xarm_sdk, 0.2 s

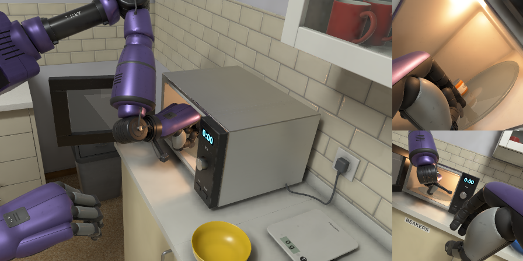R 529 75 57, 7 60 -80, 56 64 53, 29, tips 26 54 217, 36 109 219, 7 110 219, -21 110 213, -48 114 191. L 681 654 15, 27 57 -78, -38 -68 -62, 0, tips 37 -77 140, 29 -87 219, 10 -76 130, -17 -70 116, -39 -68 105. Camera 962 -443 693, -23 84 -49, 95 30 8
right.set_servo_cartesian([529.2, 75.5, 56.8, 146.3, -16.6, 149.8])
right.set_gripper_position(145)
right.move_thumb(26.1, 54.4, 217.3)
right.move_index(36.5, 108.9, 219.4)
right.move_middle(7.0, 109.6, 219.1)
right.move_ring(-21.4, 109.7, 212.7)
right.move_little(-48.1, 113.7, 191.0)
left.set_servo_cartesian([680.8, 653.8, 15.4, -141.4, 2.1, -27.8])
left.set_gripper_position(0)
left.move_thumb(36.7, -77.1, 140.4)
left.move_index(29.5, -87.3, 218.8)
left.move_middle(10.4, -76.0, 129.8)
left.move_ring(-17.4, -70.2, 115.9)
left.move_little(-38.8, -68.0, 104.8)

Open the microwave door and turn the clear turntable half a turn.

right.set_servo_cartesian([529.4, 75.7, 56.7, 146.3, -16.6, 149.8])
right.move_thumb(26.7, 53.9, 217.5)
right.move_index(36.5, 109.0, 219.4)
right.move_middle(7.0, 109.5, 219.1)
right.move_ring(-21.4, 109.0, 212.8)
right.move_little(-48.4, 114.1, 191.2)
left.set_servo_cartesian([698.8, 634.3, 11.8, -143.0, 2.2, -31.3])
left.move_thumb(36.7, -77.0, 140.0)
left.move_index(31.5, -74.3, 214.8)
left.move_middle(10.4, -76.0, 129.7)
left.move_ring(-17.4, -70.3, 115.8)
left.move_little(-38.7, -67.7, 104.6)
